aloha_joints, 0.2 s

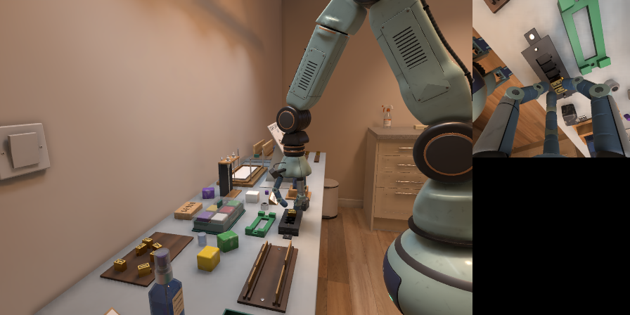R joints 19 11 134 3 28 35, 302 -115 65, -1 -1 -100, 55 -84 1, 18, tips 0 -13 147, 24 14 145, -9 6 146. Torso joints 276. Base. Camera 179 640 369, 37 -91 -20, -93 -36 -4
[0.334, 0.191, 2.339, 0.060, 0.488, 0.609, 0.13, 0.000, -0.013, 0.147, 0.024, 0.014, 0.145, -0.009, 0.006, 0.146, 0.276, 0.000, 0.000, 0.000]

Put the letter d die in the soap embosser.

[0.236, 0.131, 2.305, 0.037, 0.542, 0.528, 0.17, 0.000, -0.012, 0.147, 0.033, 0.019, 0.147, -0.009, 0.006, 0.146, 0.276, 0.000, 0.000, 0.000]
